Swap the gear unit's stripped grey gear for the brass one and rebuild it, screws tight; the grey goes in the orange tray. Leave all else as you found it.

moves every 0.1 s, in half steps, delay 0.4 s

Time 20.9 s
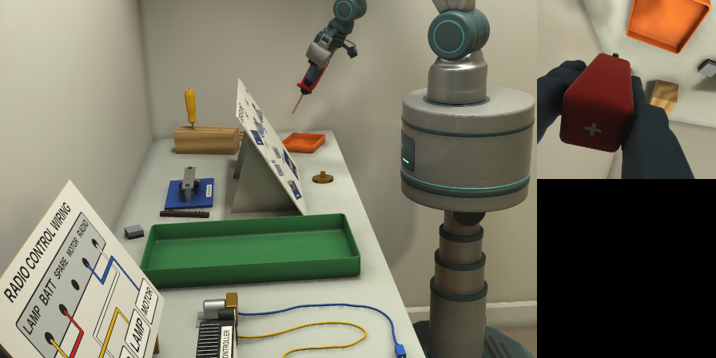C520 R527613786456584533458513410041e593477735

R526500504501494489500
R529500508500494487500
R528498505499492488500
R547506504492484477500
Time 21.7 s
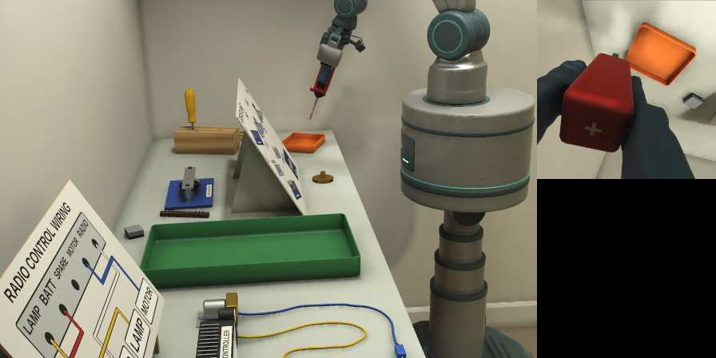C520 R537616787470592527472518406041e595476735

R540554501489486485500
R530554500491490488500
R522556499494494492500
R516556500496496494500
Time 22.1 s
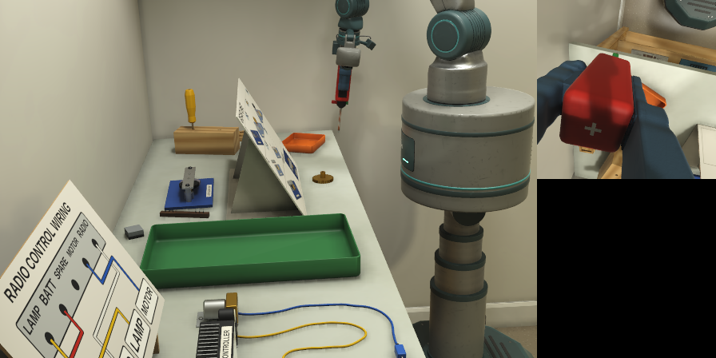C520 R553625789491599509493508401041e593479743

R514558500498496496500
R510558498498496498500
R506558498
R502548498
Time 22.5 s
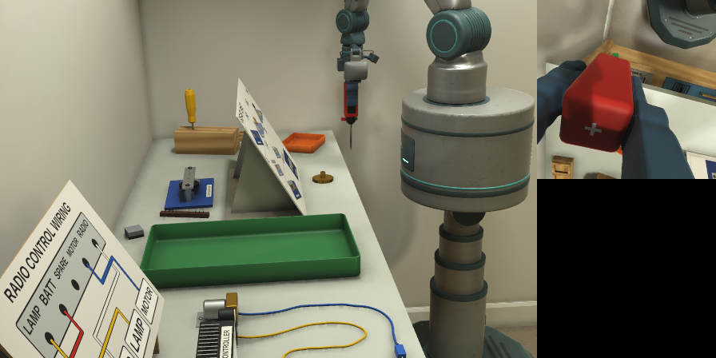C520 R558636789498600502500502400041e587486755

R502534498
R502518498
R502506498
hold
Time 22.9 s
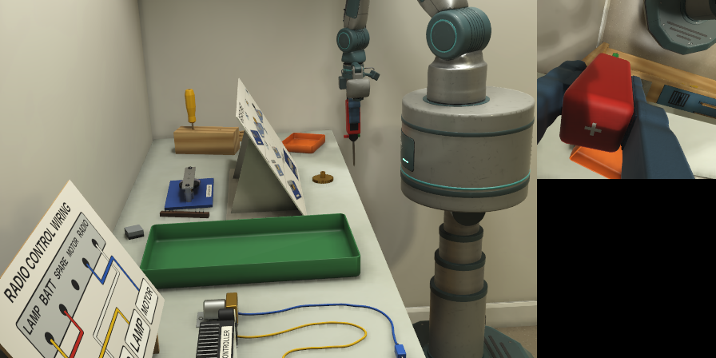C520 R560652789500600500502500400041e580495765

hold
R502496498
hold
hold
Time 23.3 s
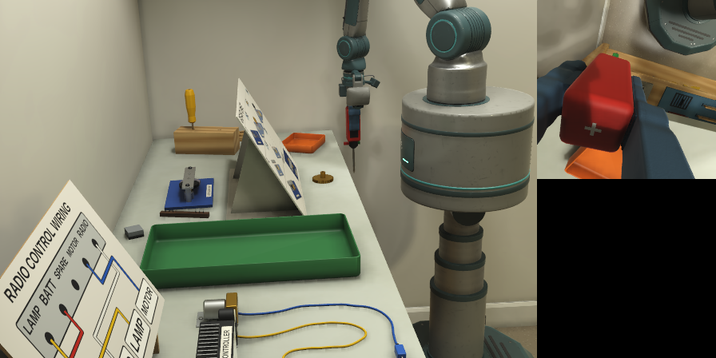C520 R560656789500600500502500400041e577500769

R490500500
R478504500
R472506497
R472502497
R478500498
R484498498
hold
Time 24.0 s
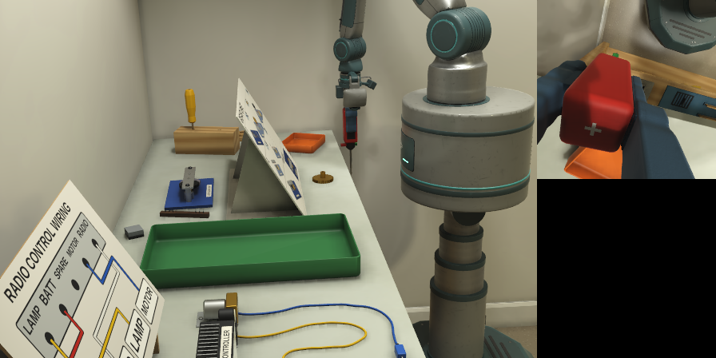C520 R557657789500600500502500400041e575501769

hold
hold
R518494498
R532490499
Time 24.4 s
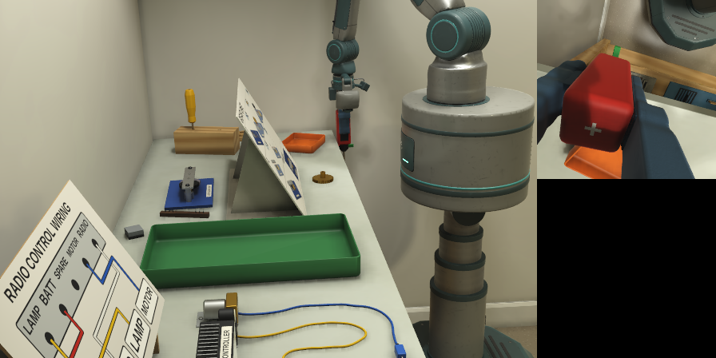C520 R552658789500600500502500400041e571503768

R532476501
R520458498
R508432498
R504412498
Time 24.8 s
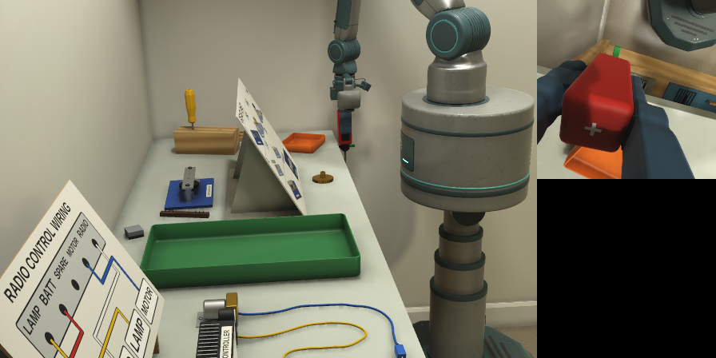C520 R554658789500600500502500400041e572502768

R502398498
R498394498
R484394492504500504500
R470400483508500508500
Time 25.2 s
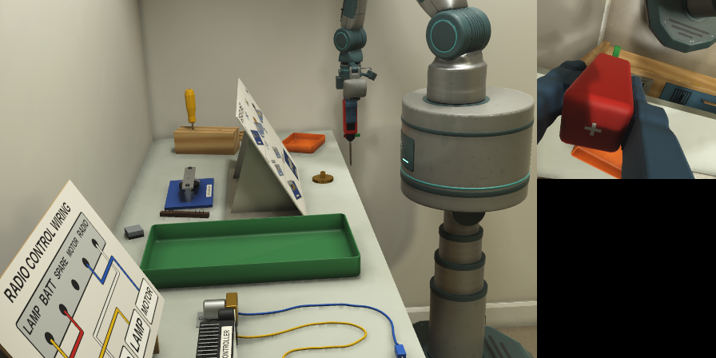C520 R557647789500600501502501400041e578495764

R451412473512500510500
R435424467514500514500
R423438463514500520500
R415450458513498526500
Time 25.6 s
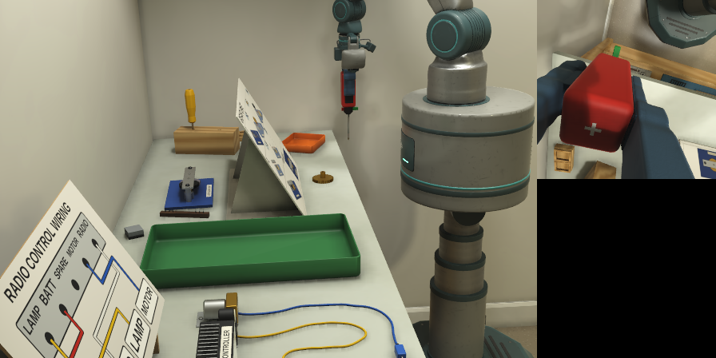C520 R555625788498600503502503400041e590482749

R409462454513498528500
R406468451511500528500
R404470450509498530500
R404472450507498532500
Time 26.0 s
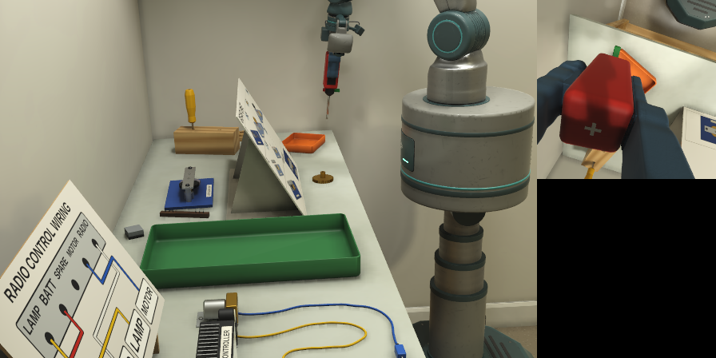C520 R540610781486598513501513401041e597476733

R405472449504498534500
R409472450504498532500
R432476461502498524500
R454484470503498516500
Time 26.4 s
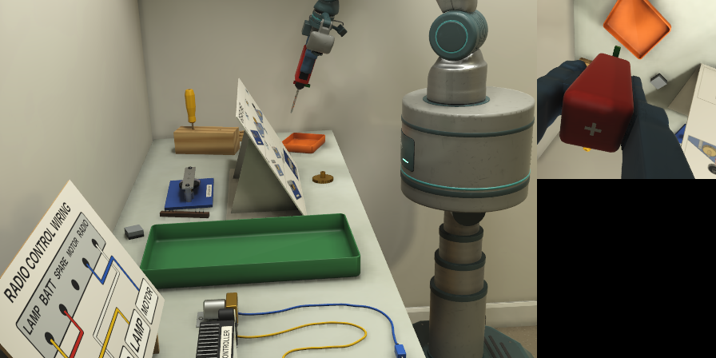C520 R522604772469593519499520402041e598474726

R464486475501498512500
R468486477499498510500
R468486479499498512500
R457484470498496516500
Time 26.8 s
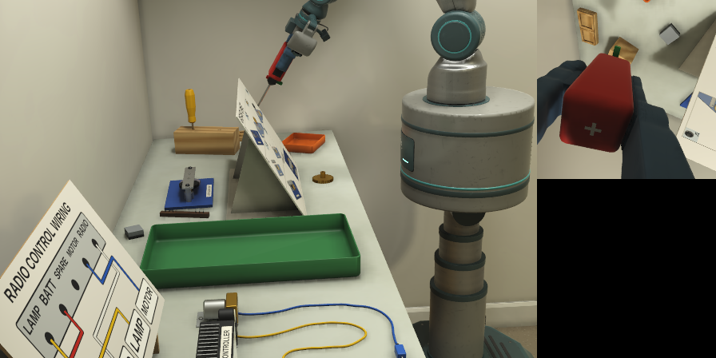C520 R504599762450584521496522403041e595474724

R434476453498496522500
R418470441495496524500
R415468434495496524500
R422468427492494521500
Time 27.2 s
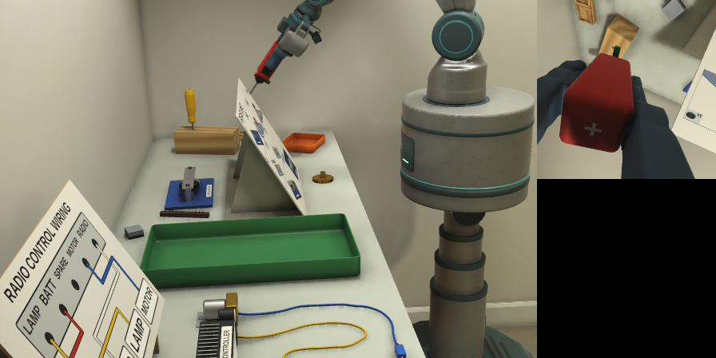C520 R495597756441578520495521402041e593475723

R429470421490492515500
R437474416487492507500
R443482411486494496500
R448488407487494487500
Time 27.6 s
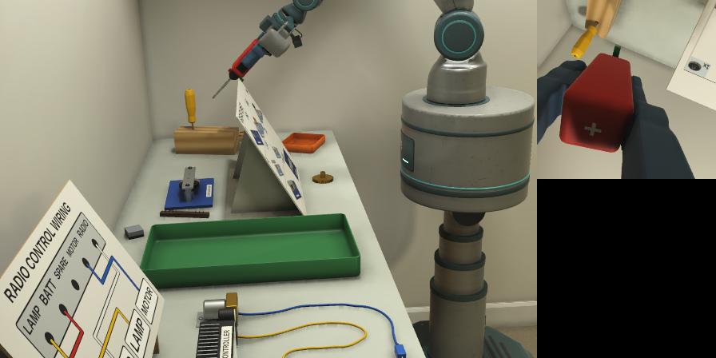C520 R477592743429569516494517402041e587477721

R455496402487494479500
R459504400487496473500
R462510398491496468500
R464512401495496464500
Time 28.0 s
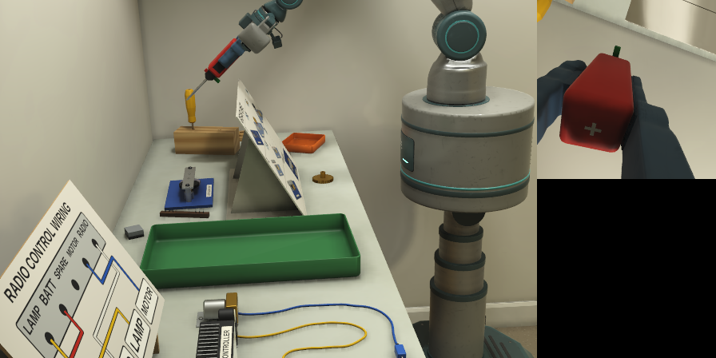C520 R463588725428569506499507400041e581479717

R466514403495498462500
R468516403497498460500
R469520406500498460500
R469524408502500462500
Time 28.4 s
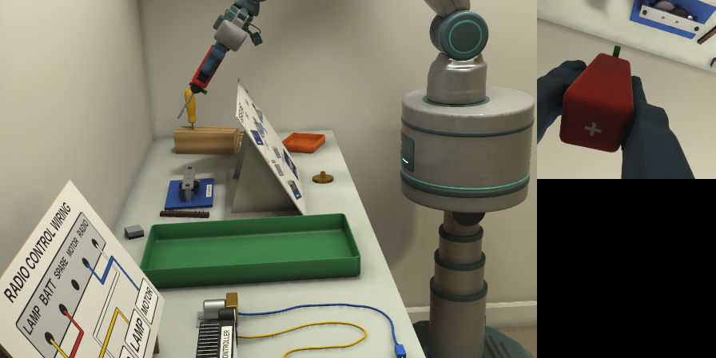C520 R454590704445584498502499400041e572483711

R469526411505500462500
R475530422505500466500
R479536438504500474500
R489536460504500484500
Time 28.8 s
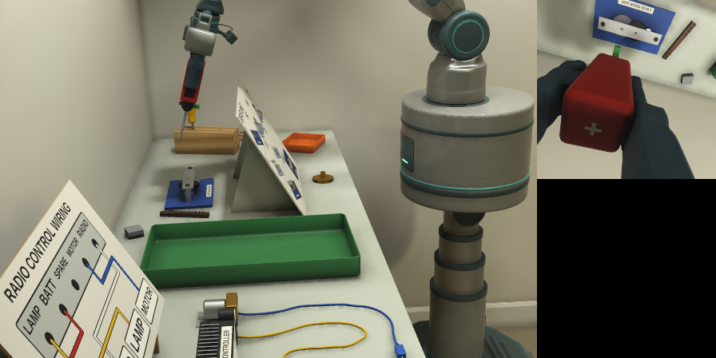C520 R446595682474596497503498400041e554496702

R496532484
R502520498
R504506504498500500500
R502498502
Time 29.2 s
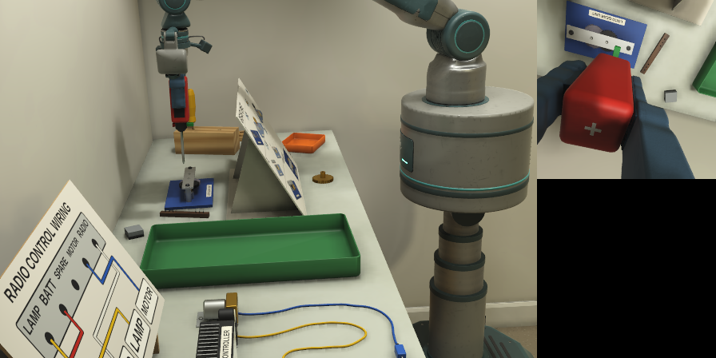C520 R441603666498600501502501400041e535521691

hold
R502498502
hold
hold
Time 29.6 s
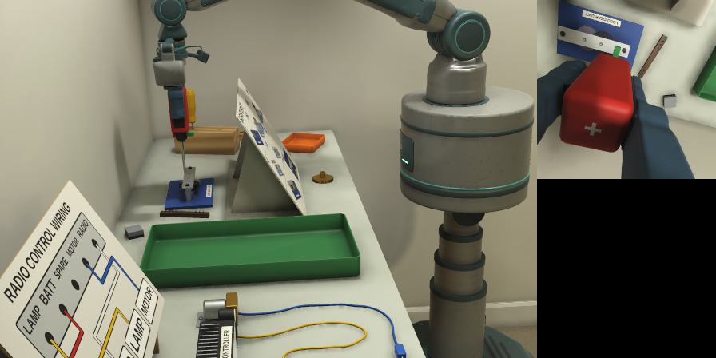C520 R441608665499600501502501400041e532527689

hold
hold
hold
R504494506
R506494508
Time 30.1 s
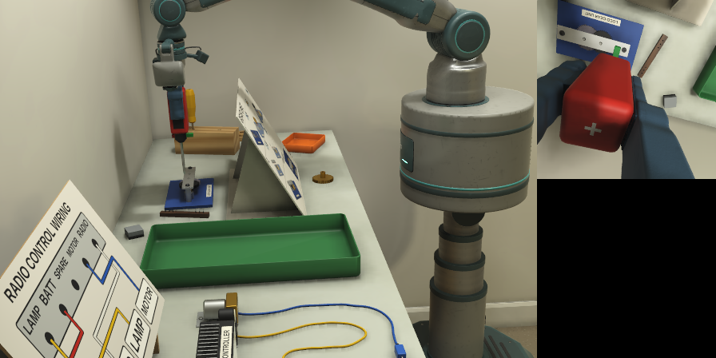C520 R440608665499600501502501400041e532528689

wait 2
R502496500
R506502494
R510508488
R510510488
